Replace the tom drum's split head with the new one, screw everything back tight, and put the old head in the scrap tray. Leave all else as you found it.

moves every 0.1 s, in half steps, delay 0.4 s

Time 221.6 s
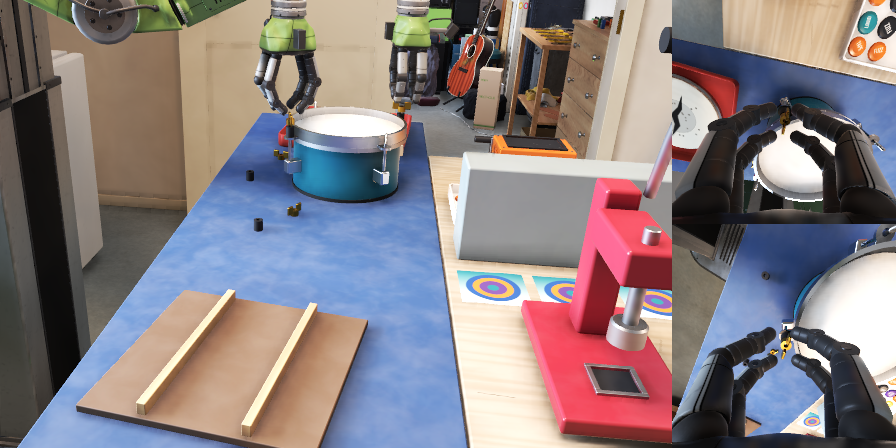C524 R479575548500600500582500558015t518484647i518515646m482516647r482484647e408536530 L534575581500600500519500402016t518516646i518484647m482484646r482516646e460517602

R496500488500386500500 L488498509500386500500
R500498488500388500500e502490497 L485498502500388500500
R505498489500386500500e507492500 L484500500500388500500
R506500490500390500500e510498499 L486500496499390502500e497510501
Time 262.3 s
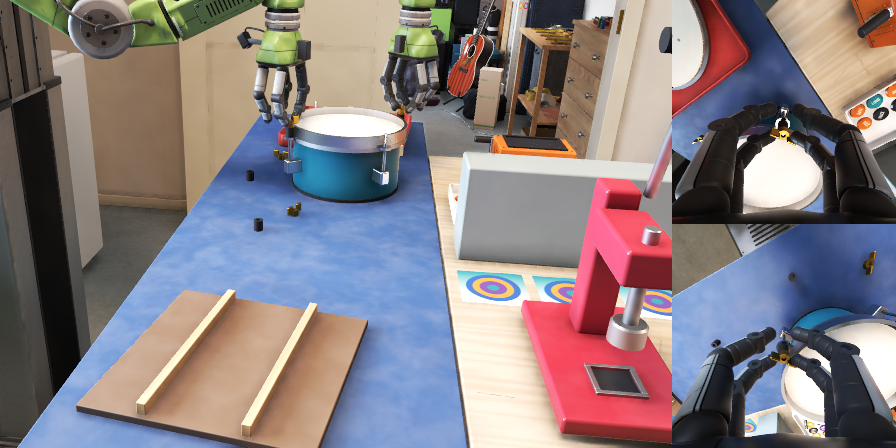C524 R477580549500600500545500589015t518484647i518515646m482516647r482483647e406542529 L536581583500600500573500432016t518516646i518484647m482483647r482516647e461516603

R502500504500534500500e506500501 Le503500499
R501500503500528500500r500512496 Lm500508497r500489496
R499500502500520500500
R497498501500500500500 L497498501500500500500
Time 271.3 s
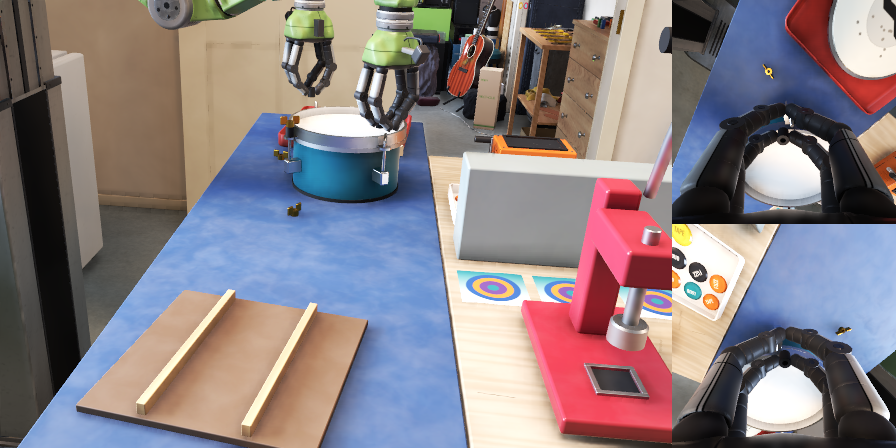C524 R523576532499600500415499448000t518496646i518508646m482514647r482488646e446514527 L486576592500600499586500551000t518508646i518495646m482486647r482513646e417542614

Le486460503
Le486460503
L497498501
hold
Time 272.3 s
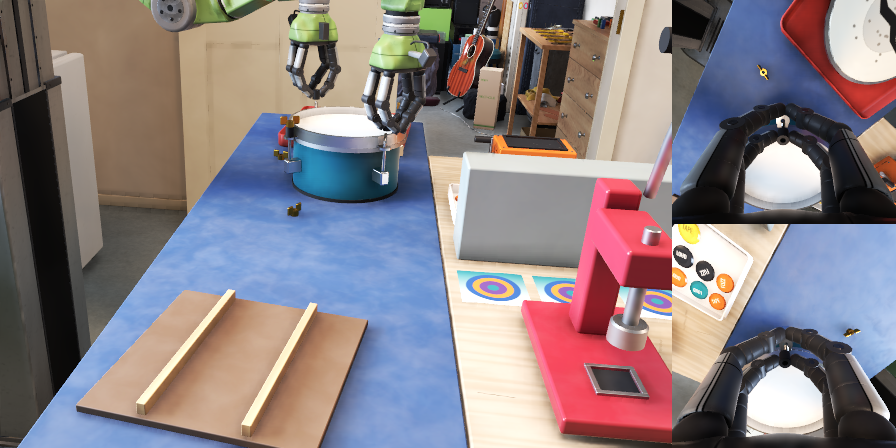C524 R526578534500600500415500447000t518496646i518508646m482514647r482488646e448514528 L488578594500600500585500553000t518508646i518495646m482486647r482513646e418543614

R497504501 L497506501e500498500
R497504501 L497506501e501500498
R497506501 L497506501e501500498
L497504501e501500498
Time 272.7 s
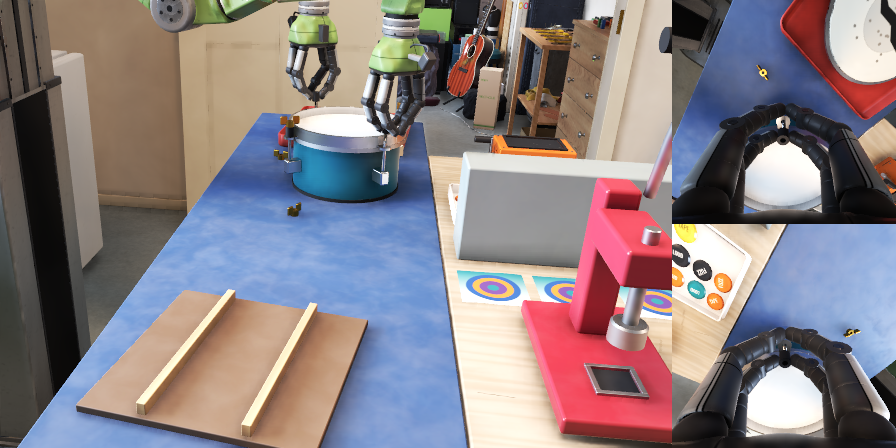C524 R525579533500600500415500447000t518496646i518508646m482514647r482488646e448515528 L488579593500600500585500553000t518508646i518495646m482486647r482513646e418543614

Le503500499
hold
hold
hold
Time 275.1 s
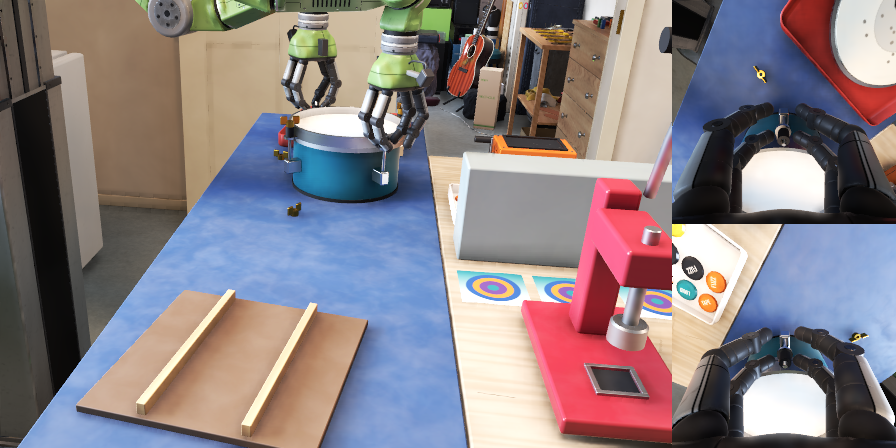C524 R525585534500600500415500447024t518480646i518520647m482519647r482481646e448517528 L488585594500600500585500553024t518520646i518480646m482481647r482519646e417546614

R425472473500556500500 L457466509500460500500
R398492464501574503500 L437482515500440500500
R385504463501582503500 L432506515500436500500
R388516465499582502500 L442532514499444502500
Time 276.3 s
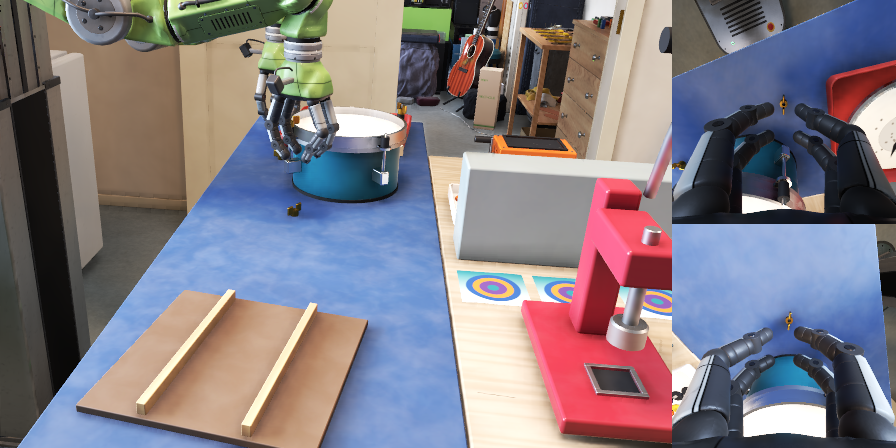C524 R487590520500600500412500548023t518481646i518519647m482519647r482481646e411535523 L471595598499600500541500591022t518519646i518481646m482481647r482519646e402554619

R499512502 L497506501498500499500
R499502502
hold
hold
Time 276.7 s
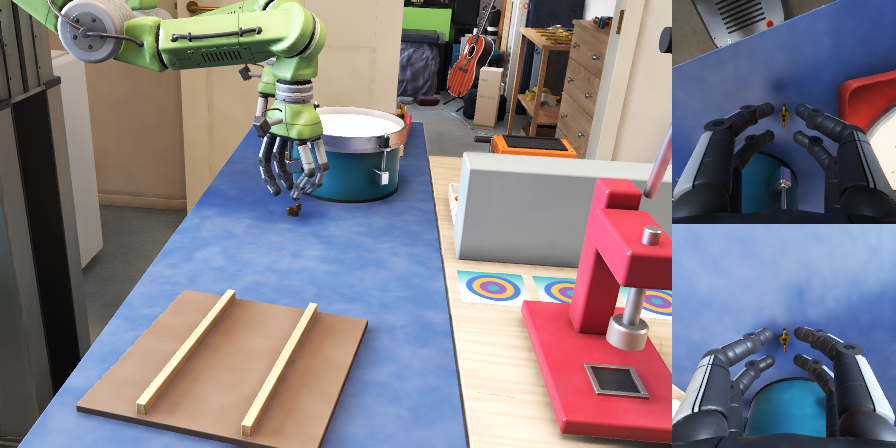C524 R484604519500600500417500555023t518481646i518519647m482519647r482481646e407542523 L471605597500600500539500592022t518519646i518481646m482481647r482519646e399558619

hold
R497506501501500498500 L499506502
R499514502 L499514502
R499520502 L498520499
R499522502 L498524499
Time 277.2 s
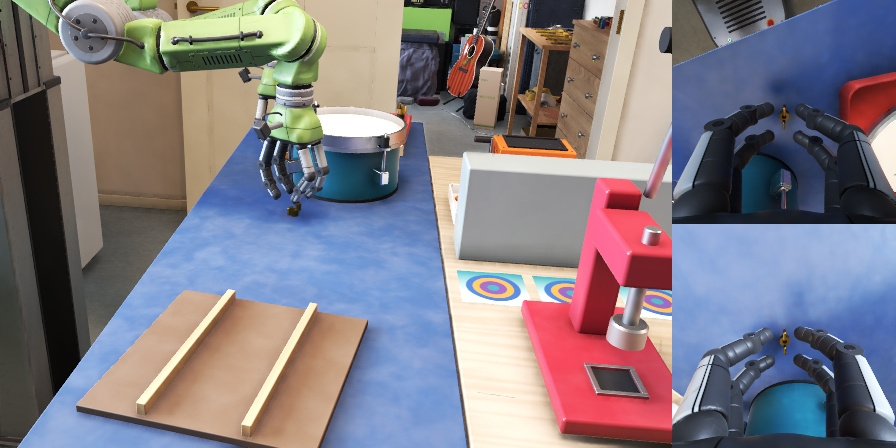C524 R484605519500600500417500555023t518481646i518519647m482519647r482481646e407543523 L471605597500600500539500592022t518519646i518481646m482481647r482519646e398558620

R497520501 L499520502
R497516501t500501500i500497500m500497500r500502500 L497516501t500498500i500502500m500503500r500498500
R497512501t500504500i500495500m500495500r500504500 L497510501t500496500i500504500m500505500r500495500
R497506501i500495500m500495500 L497506501i500504500m500505500
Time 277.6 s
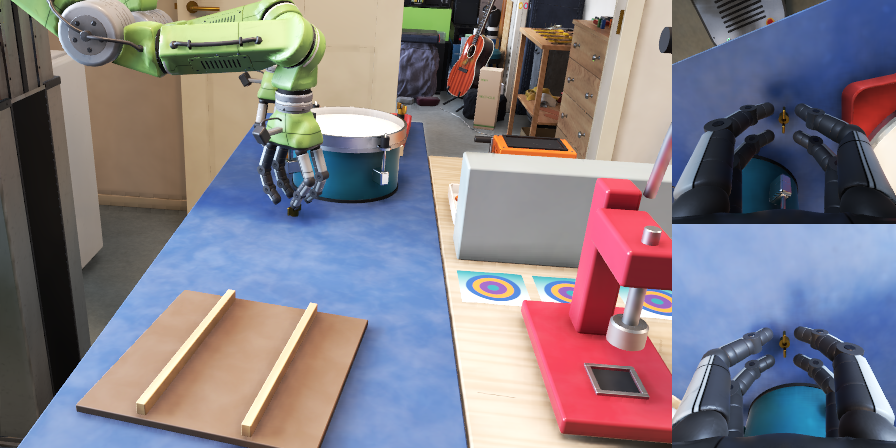C524 R484608520500600500417500555023t518481646i518519647m482519647r482481646e407544523 L471608597500600500539500592022t518519646i518481646m482481647r482519646e398559620

Rt500504500i500495500m500495500r500504500 Lt500496500i500504500m500505500r500495500
Rt500504500i500495500m500495500r500504500 Lt500496500i500504500m500505500r500495500
Ri500495500m500495500r500504500 Lt500496500i500504500m500505500r500495500
Rt500504501i500495500m500495500r500504500 Lt500496500i500505500m500505500r500495500
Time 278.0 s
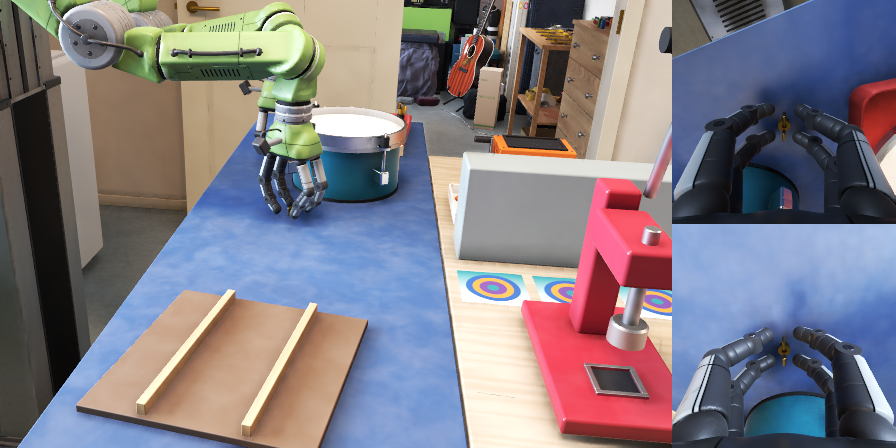C524 R484612520500600500417500555019t518482646i518517647m482517647r482482646e407545523 L471612597500600500539500592019t518517646i518483646m482483647r482518646e398559620

Rt500504501i500495500m500495500r500504500 Lt500496500i500505500m500505500r500495500
Rt500504500i500495500m500495500r500504500 Lt500496500i500505500m500505500r500495500
Rt500505500i500496500m500496500r500505500 Lt500496501i500505500m500501500r500499500
Rt500504498i500495498m500494497r500505498 Lt500496500i500504500m500500499r500500499
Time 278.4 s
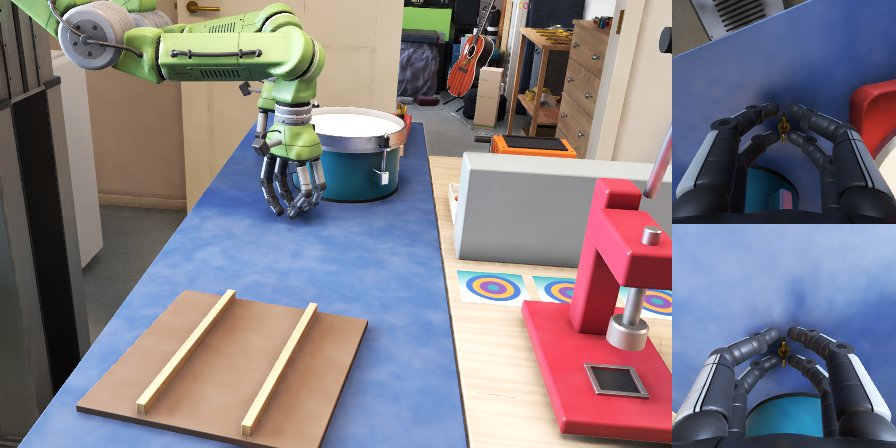C524 R484612520500600500417500555008t518487646i518511647m482511647r482487646e407545523 L471612597500600500539500592009t518512646i518487646m482489647r482512647e398559620

Rt500513493i500481489m500479488r500520490 Lt500497498i500506497m500509496r500492496
Rt500517490i500475484m500474484r500525485 Lt500487492i500520488m500524487r500476488
Rt500519489i500473482m500471482r500528483 Lt500492495i500513493m500516493r500484493
R499496502t500528480i500460467m500459466r500541468 Lt500482489i500527483m500532480r500468481
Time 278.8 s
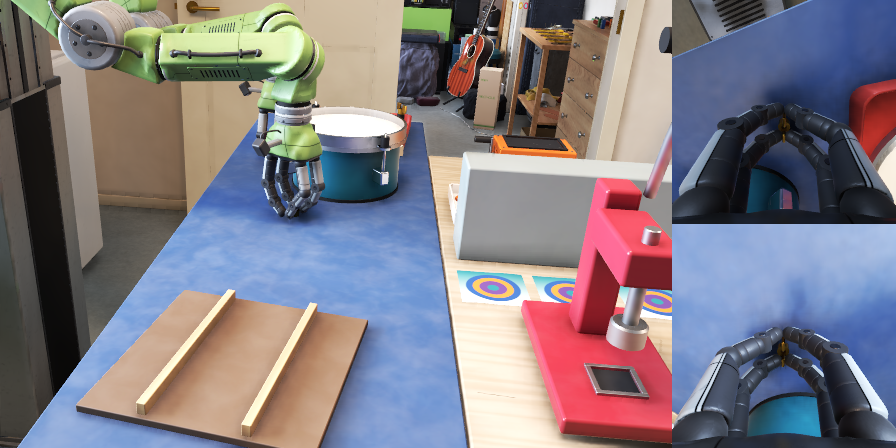C524 R484612520500600500417500555000t518492647i518506647m482507648r482490647e407545523 L471612597500600500539500592000t518507647i518493647m482492648r482509647e398559620

R499486502t500530479i500459465m500457464r500543466 L497490501t500471480i500540468m500544464r500456465
R497472501 L497476501t500470479i500540466m500545463r500455464
R498448499500496500500r500542467 L498454499502496501500t500471479
R501424498500488500500 L498434499502494501500
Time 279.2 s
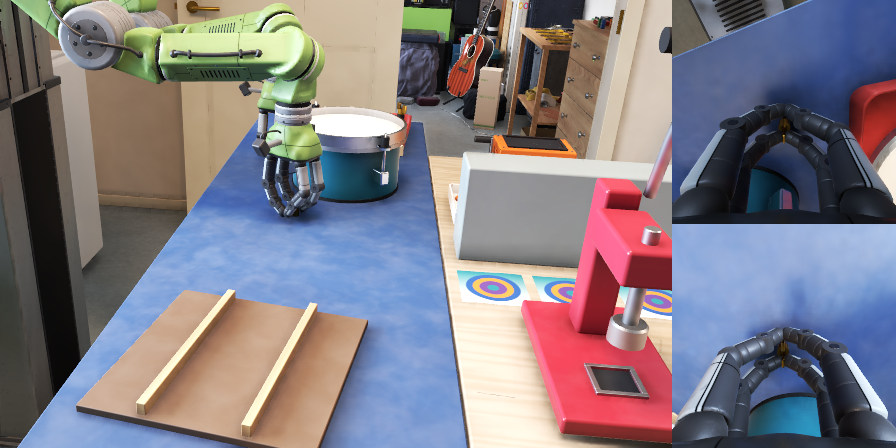C524 R484613520500600500417500555000t518494645i518504645m482505646r482492646e407545523 L471612597500600500539500592000t518505645i518496645m482493646r482508646e398559620

R508408502500478500500 L499418497500490500500
R518402504500466500500 L502408497500486500500
R538404511499444502500 L506404494502478501500
R556414515499424502500 L511408490502466501500
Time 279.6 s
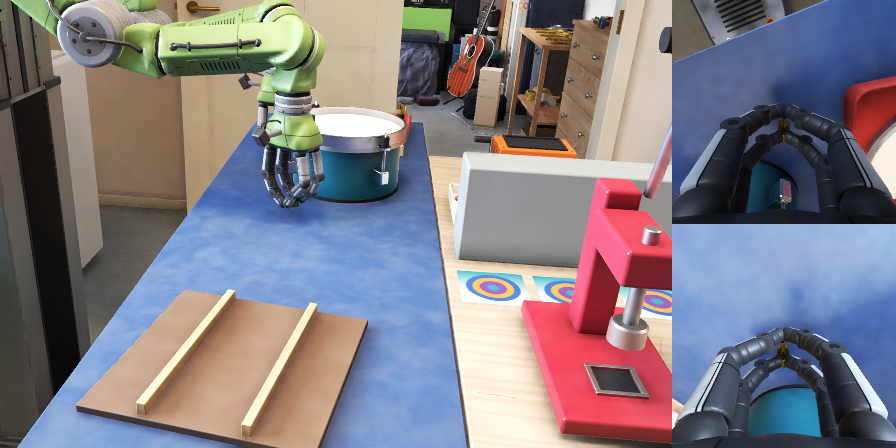C524 R484606520500600500416500554000t518495645i518504645m482505646r482492645e407543523 L471607597500600500538500592000t518505645i518496645m482494646r482507646e398558620

R571438522499408502500 L521424485499446502500
R578464526500400500500 L529446483499426502500
R579480532500396500500 L536472480500414500500
R580488534501396498500 L540490477501408498500
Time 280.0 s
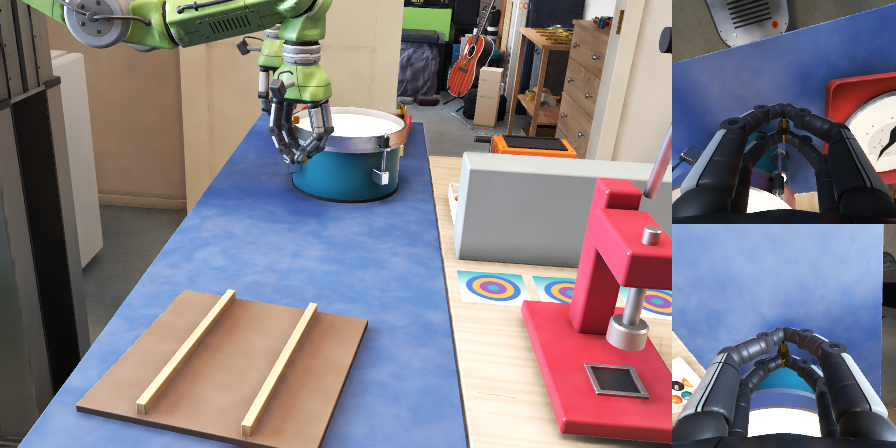C524 R489587521501600500405501530000t518495645i518504645m482505646r482492645e412535523 L471588597500600501528499596000t518505645i518496645m482494646r482507646e402553618

R574492536501398498500 L541500478500410500500e544496482
R567496536501404498500 L539502482498416499500e539492486
R555500533500418496500 L532502486499430497500e531490488
R541502525500436496500 L523500488499444497500e524492491
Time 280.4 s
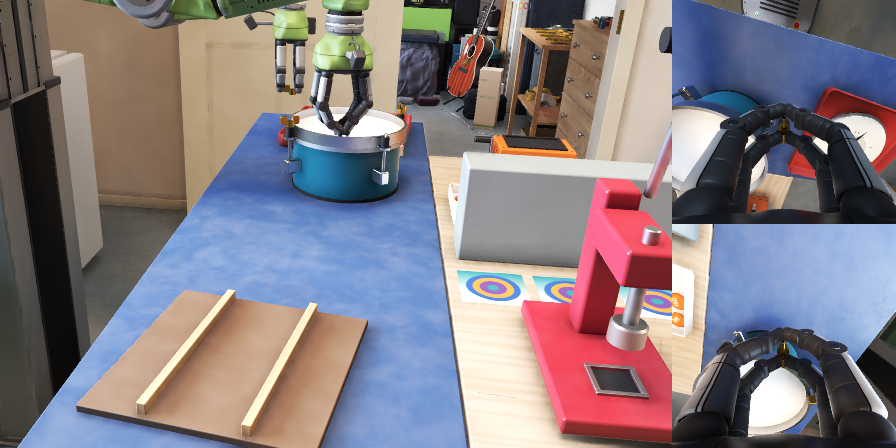C524 R505577526499600500409499460000t518495645i518504645m482505646r482492645e429524524 L478577593500600501478499597000t518505645i518496645m482494646r482507646e410542616

R525502517502456497500e528492508 L514498492499462497500e516494496
R514500511501472498500e518500504 L508498495499478497500
R504500505 L503498499
L500498500500498500500
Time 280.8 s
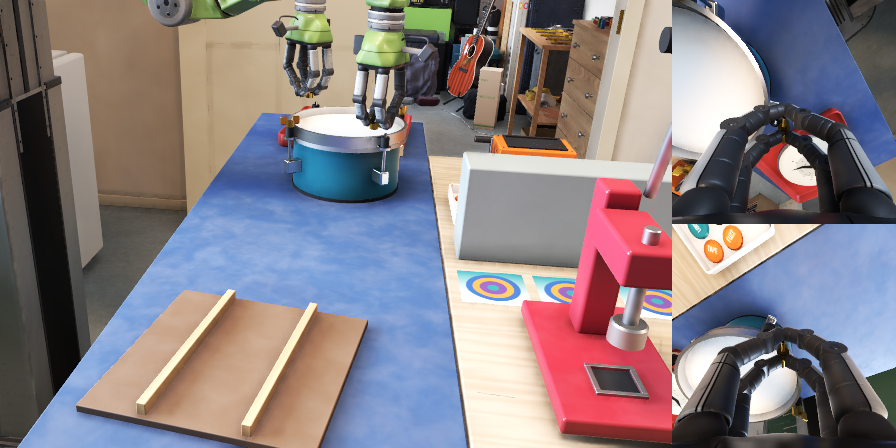C524 R520577534499600500456499410000t518495645i518504645m482505646r482492645e443515528 L487577589499600501425499567000t518505645i518496645m482494646r482507646e418540612

R497498501501500498500
hold
hold
R498504499 L496504502
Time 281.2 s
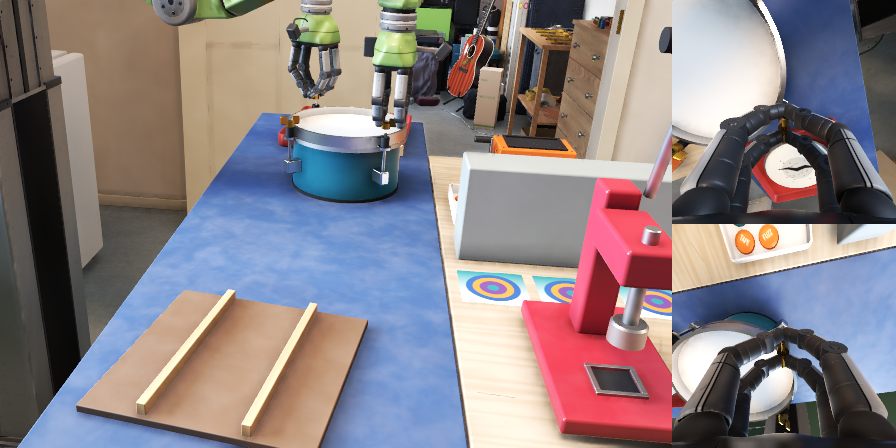C524 R524577536499600500478500402000t518495645i518504645m482505646r482492645e447513529 L489577588500600500414500551000t518505645i518496645m482494646r482507646e420540612

R498510499 L496506502498500499500
R497508501 L499506502e499498502
R497506501 L499504502e500494500
R497504501 L497504501e500498500
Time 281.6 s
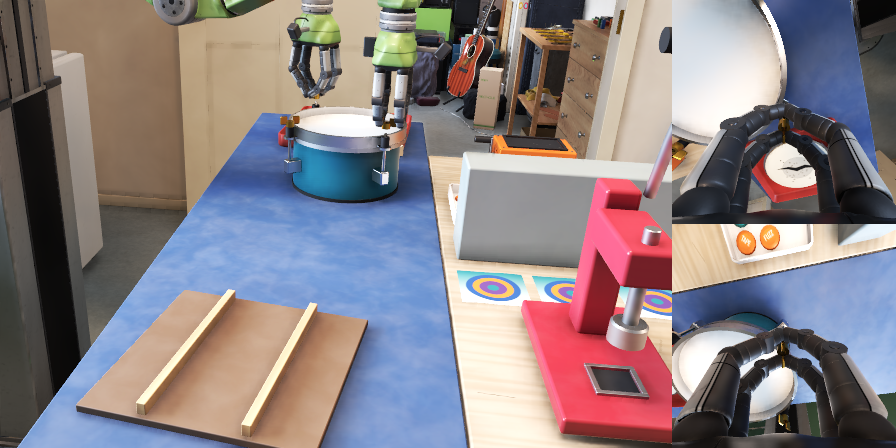C524 R524577537500600500479500402000t518495645i518504645m482505646r482492645e447514529 L490577588500600501414500551000t518505645i518496645m482494646r482507646e420539612

R496504500 L496506500e500502500
R498500499
R498500499498508499500 L495502501500508500500
R497500498500548500500 L495502501500548500500
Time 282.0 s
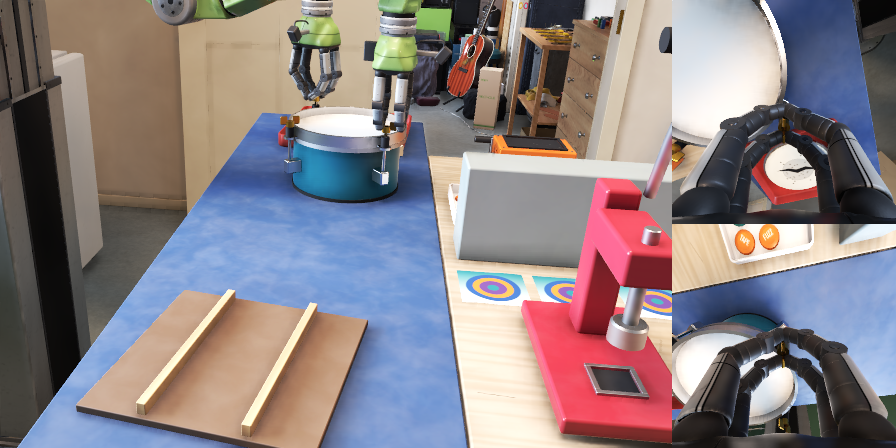C524 R525579537500600500478500402000t518495645i518504645m482505646r482492645e447514529 L490579588500600500414500551000t518505645i518496645m482494646r482507646e419539612

R494500494500592500500 L493502503500592500500
R494500494500612500500 L492502505500612500500
R491500495500616500500 L494502506502616501500
R490500497501616498500 L497502505502618501500
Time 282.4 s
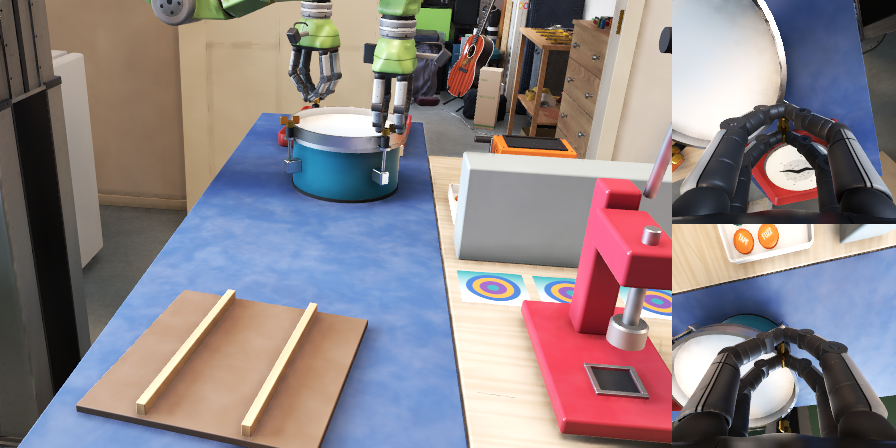C524 R525580536500600500476500403000t518495645i518504645m482505646r482492645e447514529 L490580588500600500415501553000t518505645i518496645m482494646r482506646e419539612

R491500499500618500500 L497502505500618500500
R491500499500618500500 L497502505500618500500
R492500502500616500500 L499502506502618501500
R492500502500616500500 L500502504502616501500
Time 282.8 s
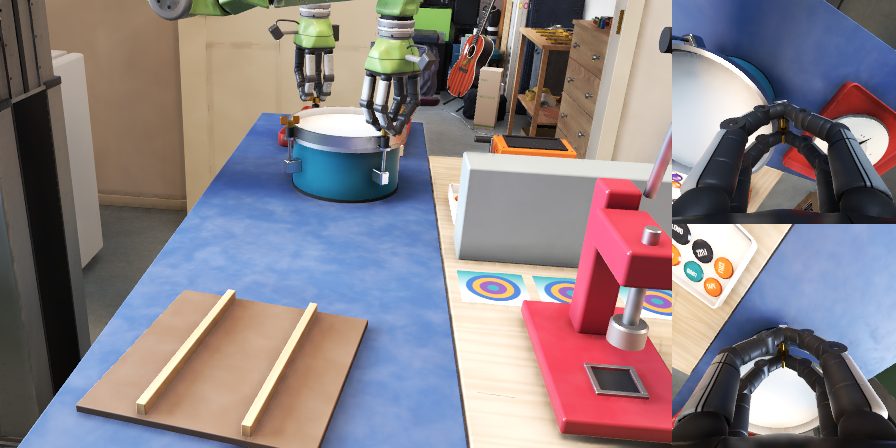C524 R524580536500600500416500446000t518495645i518504645m482505646r482492645e446518529 L489580589501600500474500597000t518505645i518496645m482494646r482507646e418537613

R493500503500616500500 L501502503502616501500
R493500503500616500500 L501502503500618500500
R495500504500616500500 L502502501500618500500
R497502505500616500500 L501502498500616500500
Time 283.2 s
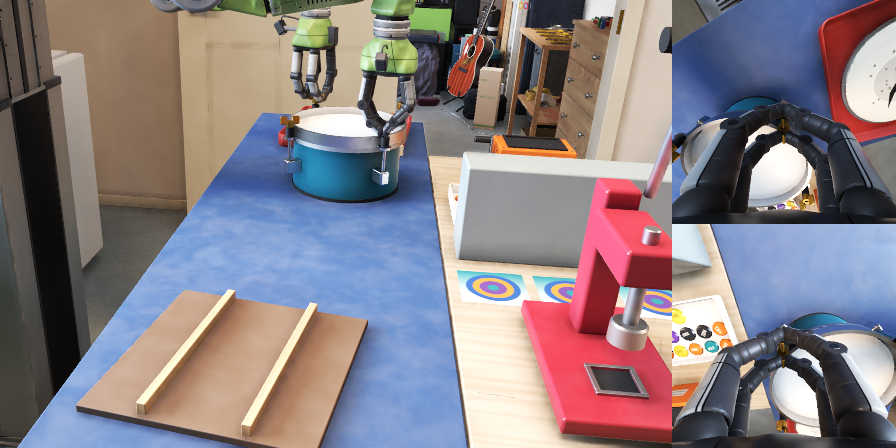C524 R522580536500600500405500530000t518495645i518504645m482505646r482492645e445523529 L489580590501600500558500582000t518505645i518496645m482494646r482507646e417533614

R497500505500616500500 L501502498502618501500
R498500503502616501500 L499502497500618500500
R500502504502618501500e505502499 L500502496501618498500e504494498
R500500504500618500500 L499502495501618498500
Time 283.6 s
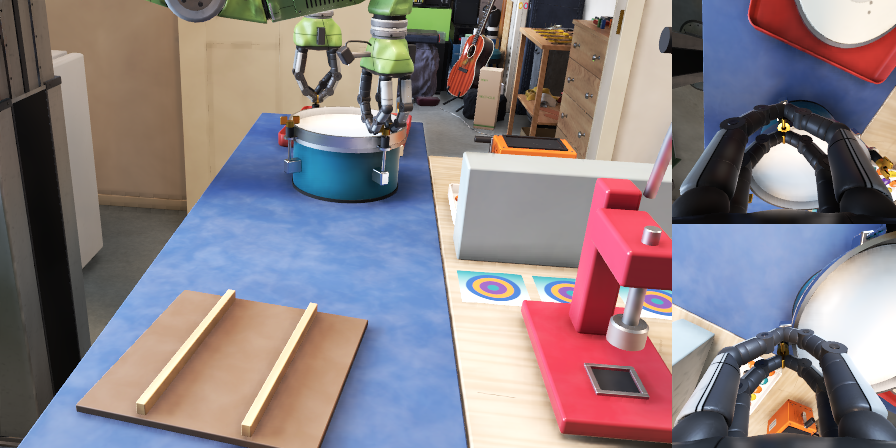C524 R521580537501600500461500592000t518495645i518504645m482505646r482492645e444527529 L490580591500600499600500508000t518505645i518496645m482494646r482507646e417529614

R501500503500616500500e506498501 L497502493500618500500e507500497
R503502502502616501500 L497502493500616500500
R502500501500610500500e510496499 L494502494500610500500e504504498
R500500500500570500500 L495502497500570500500e504508498
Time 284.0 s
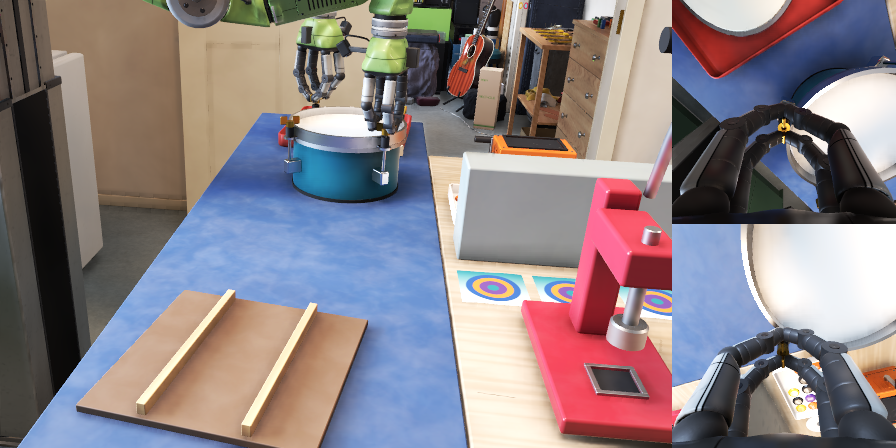C524 R522580538500600500546500589000t518495645i518504645m482505646r482492645e445528530 L492580591500600500571500429000t518505645i518496645m482494646r482507646e418526613

L496502500500526500500
hold
hold
hold
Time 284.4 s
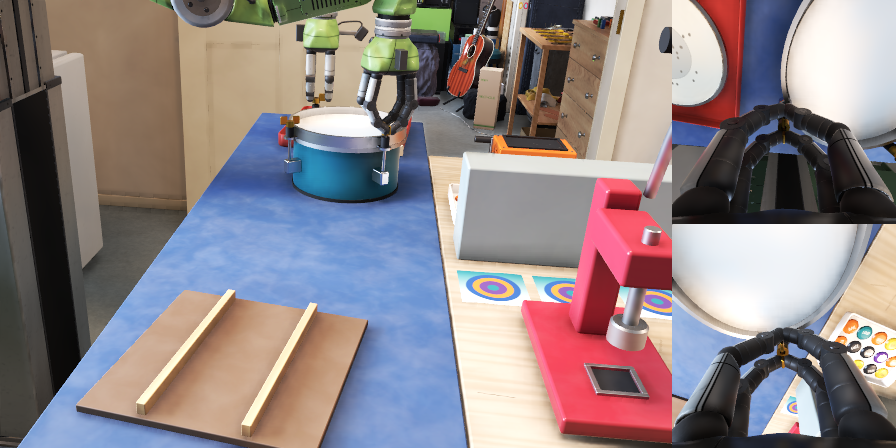C524 R523580539500600499597500524000t518495645i518504645m482505645r482492645e446528531 L492580589500600500493500400000t518505645i518496645m482494646r482507646e418525613

R498500496 L493500503
R499498495 L491500506
R499498495
hold
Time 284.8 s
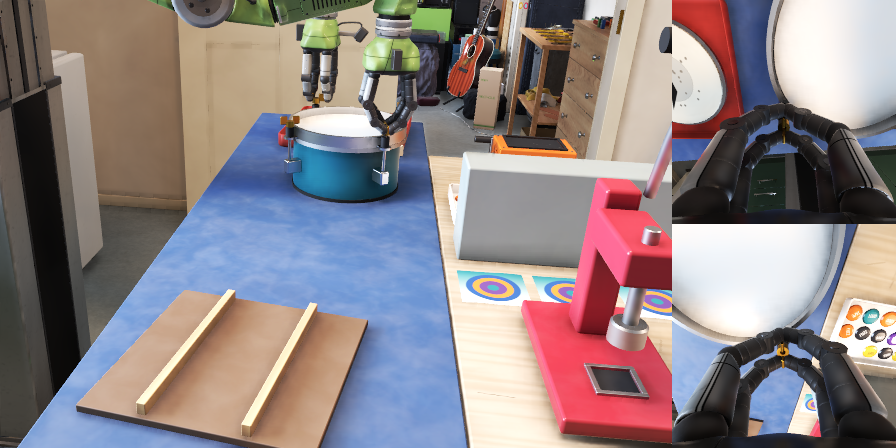C524 R523580539500600500599500513000t518495645i518504645m482505645r482492645e447528531 L492580589500600500482500402000t518505645i518496645m482494646r482507646e419526613

hold
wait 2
R497500498 L495502501
R496500500t500528480i500459466m500458466r500541468 L496502500t500472480i500540467m500543464r500456464
Rt500520487i500469478m500468477r500532479 Lt500480487i500530478m500534476r500466476
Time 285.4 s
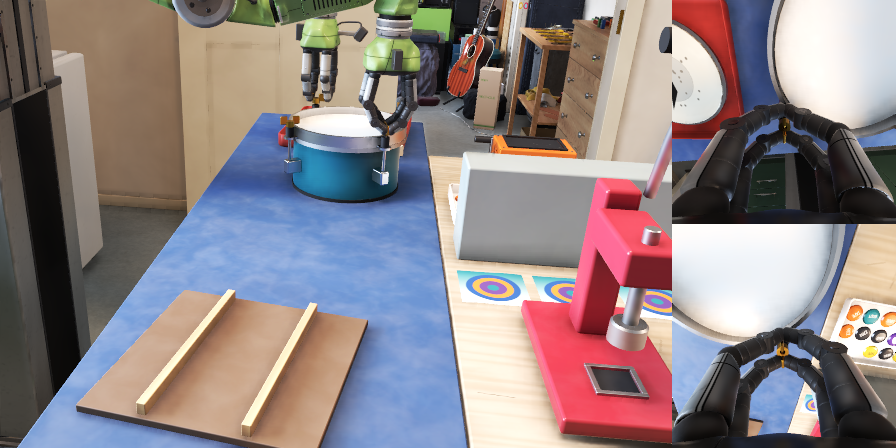C524 R523580539500600500599500513000t518495645i518504645m482505645r482492645e447528530 L492580589500600499482500402000t518505645i518496645m482495646r482507646e418526613

R496502500t500504497i500491494m500490494r500511494 Lt500497497i500508494m500511493r500488493
Rt500491502i500509501m500508501r500494501 Lt500509501i500491501m500493500r500506500
Rt500490502i500512501m500511501r500492501 L496502500t500510502i500489502m500490501r500509501
Ri500510502m500511502r500491502 L496502500m500489501r500509501
Rm500507501r500495501 Lm500493501r500506501
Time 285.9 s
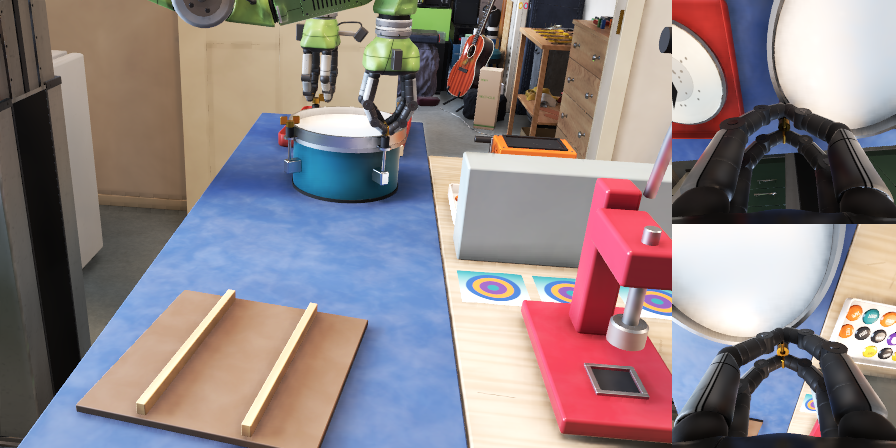C524 R523580539500600500599500513000t518495645i518504645m482505646r482492645e447528531 L492580589500600500482500402000t518505645i518496645m482494646r482507646e418526613

Rm500502500 Lm500498500r500502500
R497494501m500499500r500501500 L497496501m500501500r500499500
R497484501r500501500 L497486501i500499500r500499500
R497474501500496500500 L497474501500494500500
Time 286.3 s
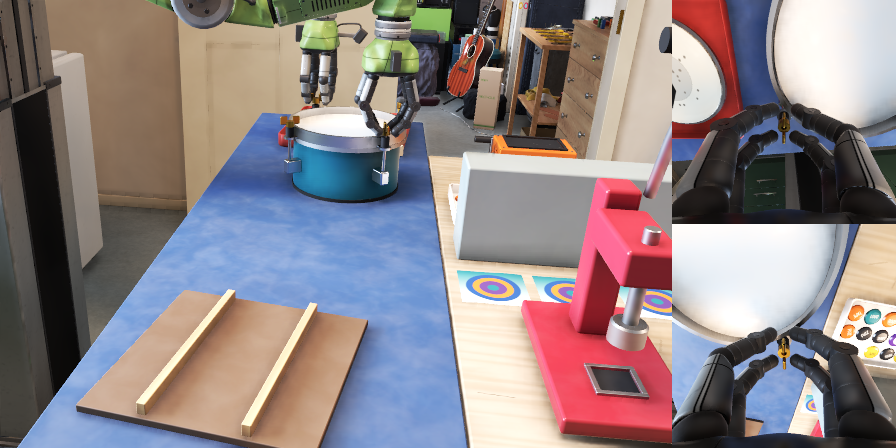C524 R523581539500600500599500513014t518485647i518514646m482516647r482484646e447529531 L492580589500600500482500402013t518515646i518486646m482484646r482516647e418526613

R493474500500466500500 L500474504500466500500
R487480499500434500500 L501480510500432500500
R483488497500408500500 L499488513500408500500
R483494494500394500500 L498496515500394500500
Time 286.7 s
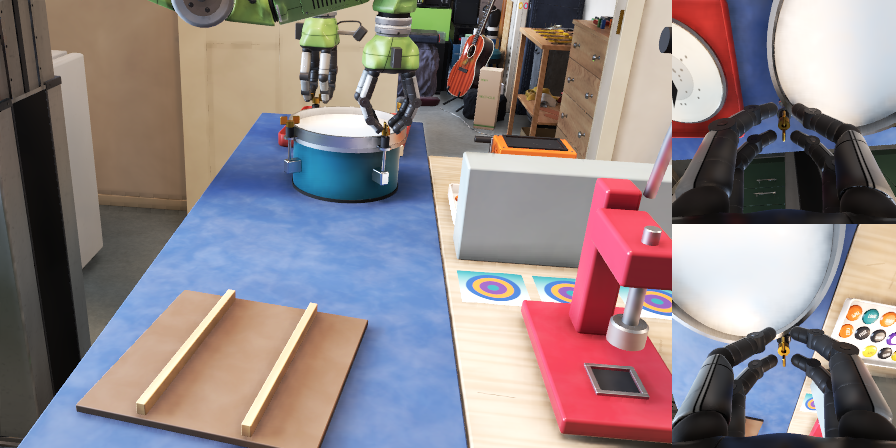C524 R523579539500600500599500514015t518484647i518515647m482516647r482484646e447528530 L492578589500600500482500402015t518516647i518485646m482484647r482516647e418525613

R485498491500388500500e493502496 L495500516500388500500e503510502
R488500488499386502500 L492500514502386501500
R493498489499386502500 L488500509502386501500
R494498487500386500500 L487498506500388500500
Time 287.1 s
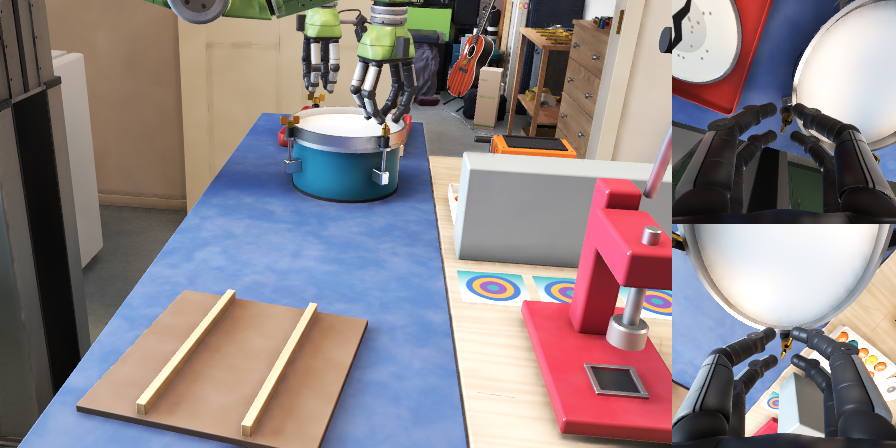C524 R521575539500600500578500562015t518484647i518515647m482516647r482484646e445527530 L492575591500600499535499406016t518516647i518484646m482484647r482516647e419526613

R498498487500386500500 L486498503500388500500
R500498488500388500500 L485498498500388500500
R505498489500390500500 L487500494500390500500
R505500491498398499500 L488500493500398500500
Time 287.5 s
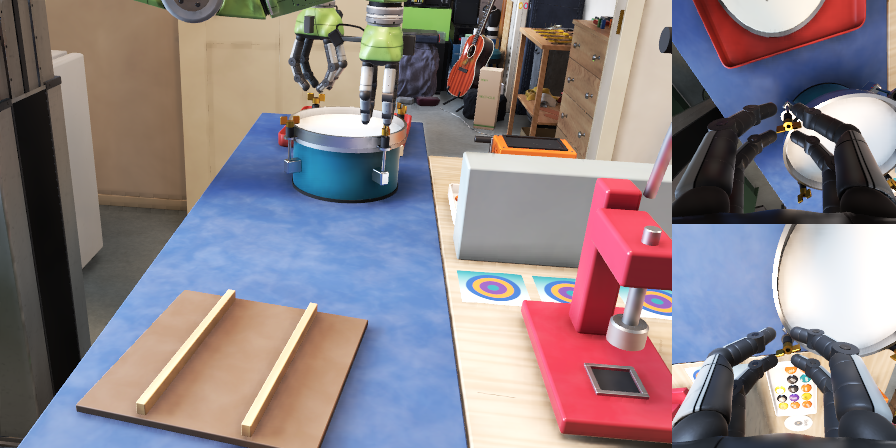C524 R519575536500600500504500600015t518484647i518515647m482516647r482484646e443526529 L490575594500600500594500465016t518516647i518484646m482484647r482516647e418529614

R506498494498422499500 L491500495499424502500e501504498
R504498498500450500500 L493500496499450502500e502494497
R501498498500476500500 L494498499500474500500e502494497
L496500500
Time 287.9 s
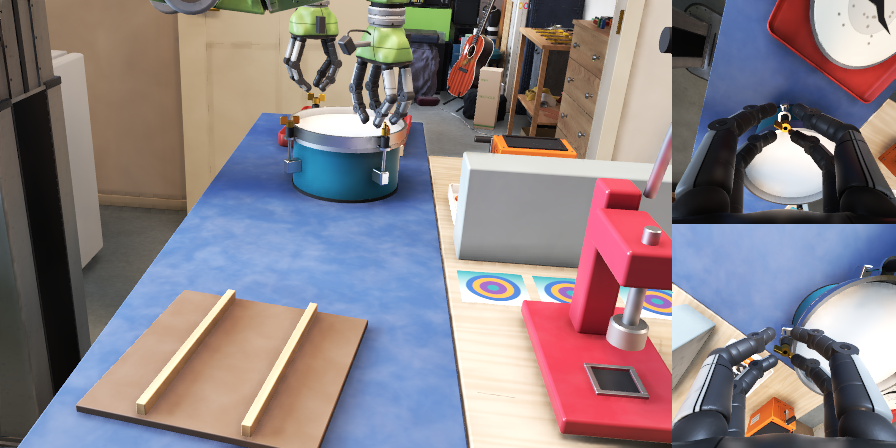C524 R520575534500600500429500571015t518484647i518515647m482516647r482484646e443523528 L488575594501600500589499546016t518516647i518484646m482484647r482516647e416534614

hold
hold
hold
R497504501501498498500 L499504502
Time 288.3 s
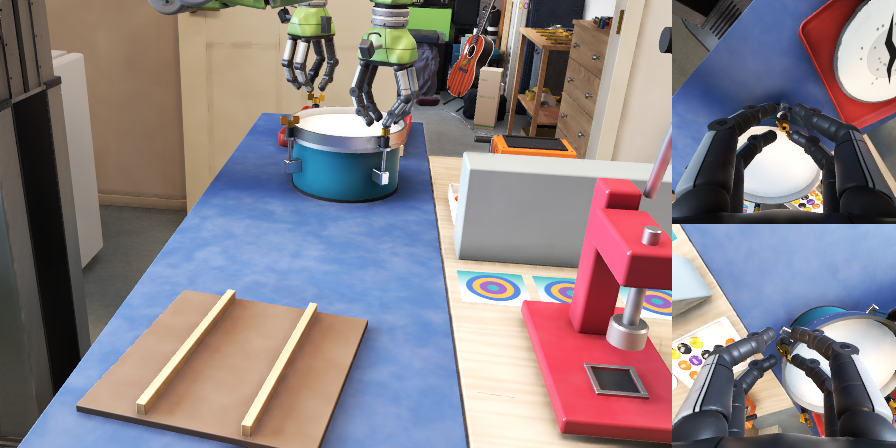C524 R521575533500600500410500544015t518484647i518515647m482516647r482484646e444520528 L487575593500600500569500572016t518516647i518484646m482484647r482516647e416535614

R498512503 L498512499
R497516501 L498516499
R497514501 L498516499
R497512501 L497510501500500500500
R497506501500506500500 L499504502500506500500
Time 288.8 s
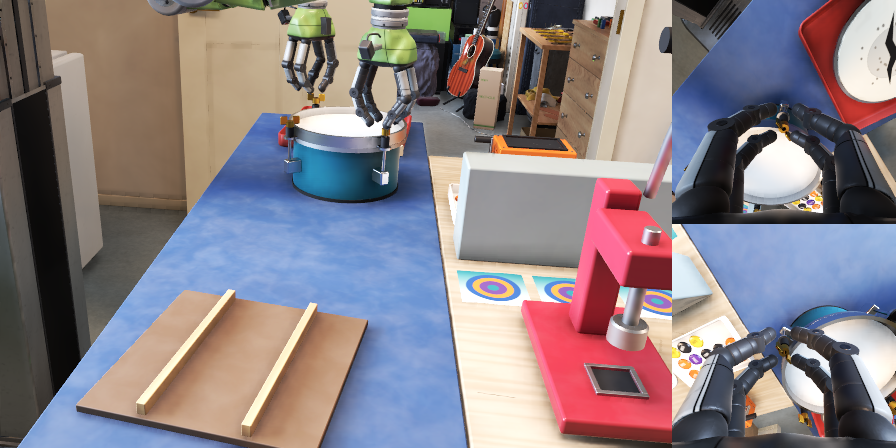C524 R521576533500600500410500544015t518484647i518515647m482516647r482484646e444521528 L487576593500600500570500572016t518516647i518484646m482484647r482516647e416535614

R493500503500542500500 L502502504500542500500
R488498509500582500500 L508500507500582500500
R486500512500600500500 L512500507500600500500
R487500513500604500500 L514498504500604500500
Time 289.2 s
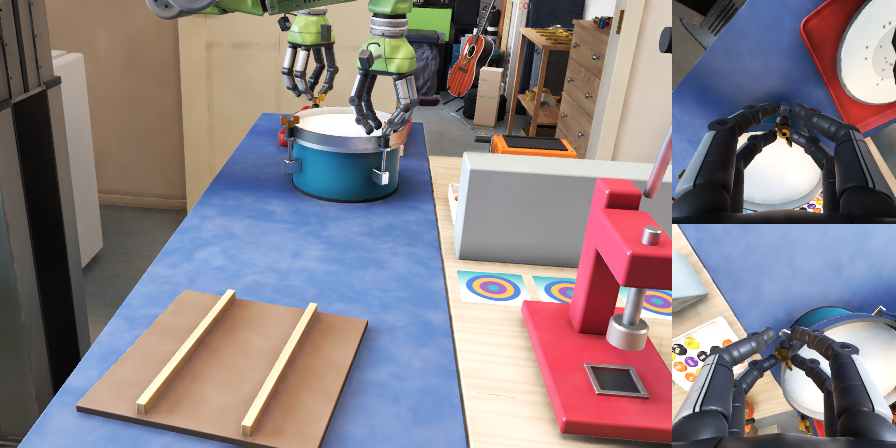C524 R521579533500600500410500544015t518484647i518515647m482516647r482484646e444522528 L487579593500600500570500571016t518516647i518484646m482484647r482516647e416537614

R493500515500604500500 L513498501500604500500
R495500516500604500500 L514498497500604500500
R498498515502604501500 L511498493498604499500
R501498514503604499500 L511500490498604499500
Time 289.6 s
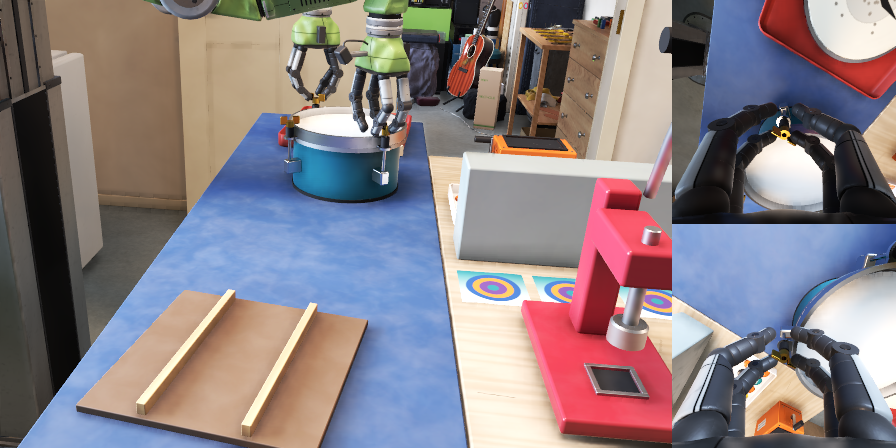C524 R519579535500600500451500587015t518484647i518515647m482516647r482484647e442525528 L489579594500600500598500520016t518516647i518484646m482484647r482516647e417534614

R503498514501604498500 L509498489498604499500r500499499
R506498513500604500500 L506498487501604498500
R508498510502604501500m500500499r500501500 L502498485501604498500r500498499
R508498507502588501500 L499498486498588499500r500498500
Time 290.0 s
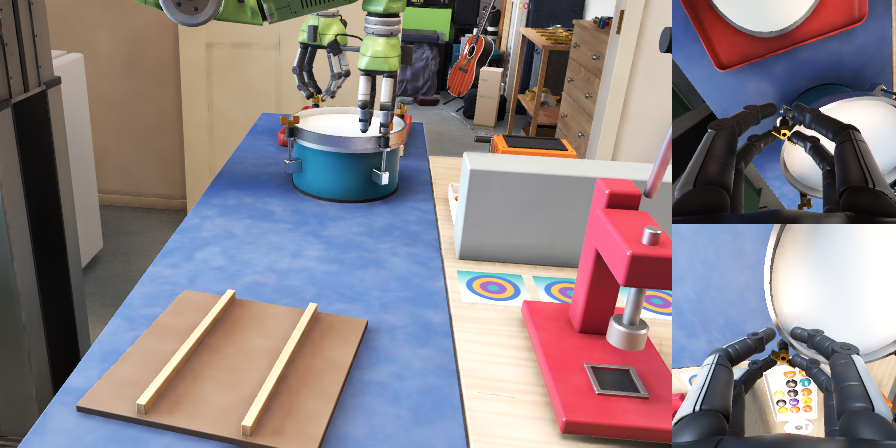C524 R519579539500600500526500597015t518484647i518515647m482516647r482484647e442528530 L493579593499600500584501445016t518516647i518484646m482484647r482516647e419530614

R497492501500512500500e509498501 L495494497498510499500e503490499
R488486493499428497500m500499500 L491486511500428500500
R484482488499388497500 L488482516500388500500
R484482483500382500500 L486480515500380500500r500501500
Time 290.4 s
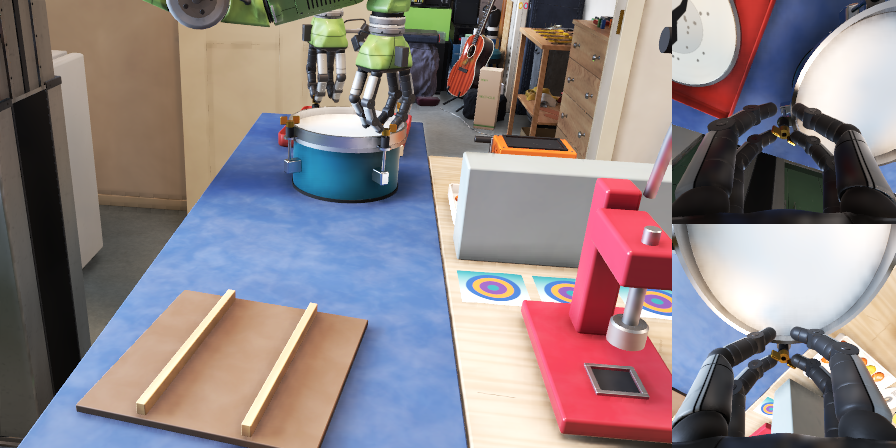C524 R521579541500600500586500552015t518484647i518515647m482516647r482484647e444529531 L495579591500600501522501402016t518516647i518484646m482484647r482516646e421526613

R490482482499380502500 L486484512500382500500r500501500
R496486484499380502500 L483486508502382501500
R501490482500382500500 L481490505502382501500
R504492482498382499500 L481492500500380500500
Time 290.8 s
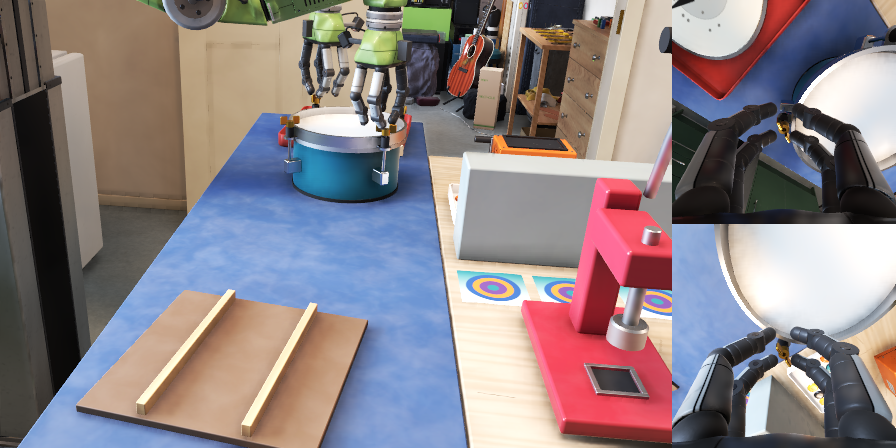C524 R519577540501600500550499586015t518484647i518515647m482516646r482484647e443529531 L493577592500600500567500426016t518516647i518484646m482484647r482515647e420526613

R506494483498380499500 L482496496500380500500
R507496488498380499500e507488497 L481498493501382503500e497512498
R512498491500380500500e505498499 L483500490501382503500e497504498
R514500492498380499500 L485500486500380500500e498502496
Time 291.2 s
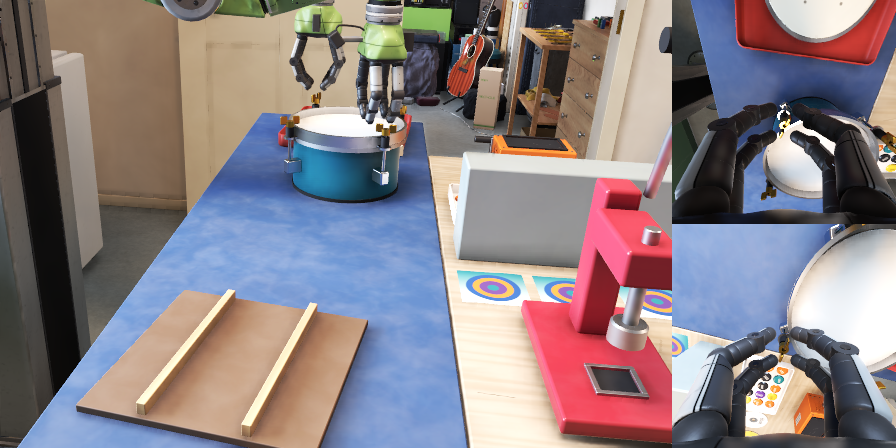C524 R519574536500600501464500593015t518484647i518515647m482515646r482485647e443526529 L490574594500600500600500505016t518516647i518484646m482484647r482516647e418530614

R516498496498382499500e510490499 L490500485500380500500e500500496
R516496500500382500500 L494500482500382500500e504498493
R515502507500380500500 L497502482500380500500e509502494
R514506508498388499500 L500506484500388500500e511508493
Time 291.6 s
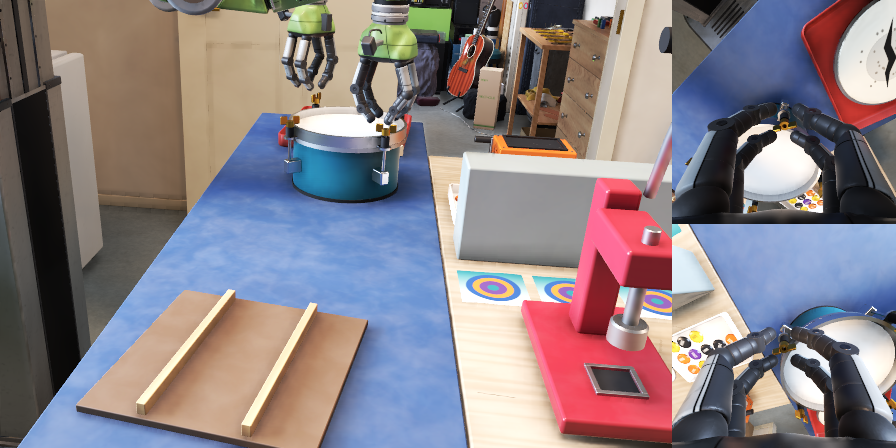C524 R522574533501600500405500530015t518484647i518515647m482515646r482485647e444523528 L486574592500600500559500581016t518516647i518484646m482484647r482516647e416533614

R506522506498430499500 L499522490500430500500
R499530502501484498500 L499530497500484500500
R490522497501546498500 L496522507500546500500
R484506492501594498500 L495508516498594499500
